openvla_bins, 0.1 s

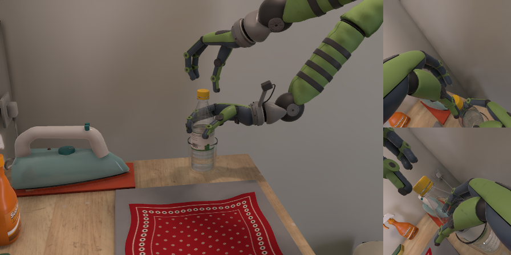R 19 6 1074, -74 46 -49, -65 -30 70, 49, tips 15 8 148, 23 72 144, 6 71 145. L 37 -118 1056, -29 80 52, 80 50 -33, 51, tips 15 -8 146, 23 -74 144, 6 -73 144. Camera 543, 1 -93 -38

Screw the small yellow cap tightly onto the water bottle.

128 128 128 128 128 128 73 128 128 128 128 128 128 128 128 128 128 128 128 128 128 128 110 128 128 128 128 128 128 128 128 128
